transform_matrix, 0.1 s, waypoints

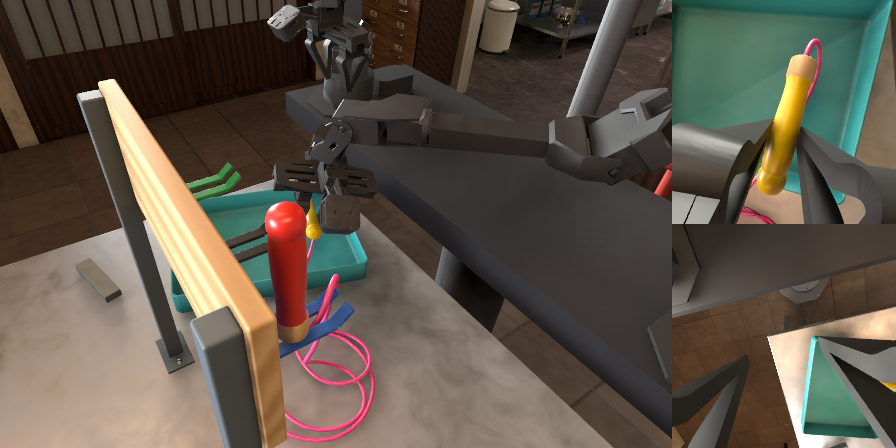R 268 -214 1030, -8 0 -100, -2 100 0, 66. L 432 -29 900, 12 -29 -95, -91 35 -22, 22. Camera 721 474 1373, -43 -64 -64, -84 54 2
right matrix: -0.997 -0.021 -0.078 0.268 -0.021 1.000 0.002 -0.214 0.078 0.004 -0.997 1.030; gripper: 0.066
left matrix: -0.399 -0.910 0.117 0.432 -0.890 0.354 -0.286 -0.029 0.219 -0.218 -0.951 0.900; gripper: 0.022

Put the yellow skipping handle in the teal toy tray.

right matrix: -0.997 -0.026 -0.073 0.269 -0.026 1.000 0.006 -0.214 0.073 0.008 -0.997 1.031
left matrix: -0.278 -0.959 0.045 0.434 -0.905 0.246 -0.346 -0.030 0.321 -0.137 -0.937 0.855; gripper: 0.012
